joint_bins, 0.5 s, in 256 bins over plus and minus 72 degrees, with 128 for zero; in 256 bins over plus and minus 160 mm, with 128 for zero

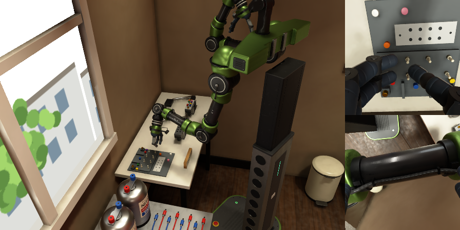R joints -5 79 126 -4 115 2, 276 -196 1626, 0 0 -100, 100 0 0, 126, tips 0 -75 146, 12 74 147, -12 74 147. L joints 7 9 92 -40 -107 -85, 498 338 993, 1 -1 -100, -36 93 -1, 13, tips 0 16 145, 12 -14 147, -12 -14 147. Torso joints 815. Base. Camera -663 1274 2261, 60 -56 -58, -71 -70 -5

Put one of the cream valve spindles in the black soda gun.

128 128 128 128 128 128 255 128 128 128 128 128 128 128 128 128 128 128 127 128 128 128 27 128 128 128 128 128 128 128 128 128 128 128 128 128
